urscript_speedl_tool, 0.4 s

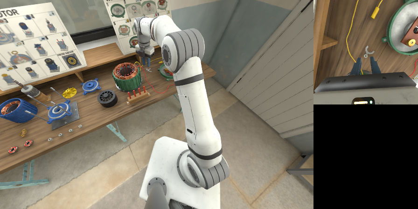R -71 458 620, 1 100 -1, 86 -1 -52, 27. Camera 1316, 0 84 54, 100 0 0

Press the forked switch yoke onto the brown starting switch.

speedl(in_tool([0.001, 0.000, 0.009, 0.00, 0.00, 0.00]), a=5)
rq_move(193)
